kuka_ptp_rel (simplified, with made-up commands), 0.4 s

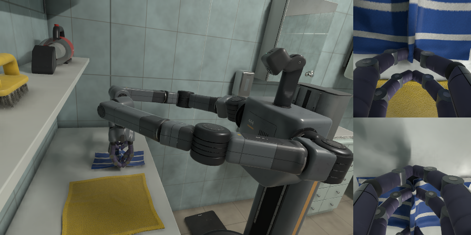R joints 70 66 -63 84 -99 97 15, 629 -399 903, 0 0 -100, -100 0 0, 0, tips 22 -5 177, 22 7 177, -22 11 177, -22 -8 177. L joints 93 -14 -96 40 -83 88 -127, 629 -241 902, 0 0 -100, -100 1 0, 0, tips 22 7 176, 22 -12 176, -22 -5 177, -22 7 177. Torso joints 553. Camera 689 588 1445, -32 -88 -35, -95 30 11

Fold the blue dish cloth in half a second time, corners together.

R: PTP_REL {A1 3.75, A2 -0.23, A3 2.22, A4 0.17, A5 0.14, A6 4.30, A7 0.57}
L: PTP_REL {A1 4.33, A2 -0.57, A3 1.83, A4 -1.02, A5 0.85, A6 3.34, A7 -0.35}
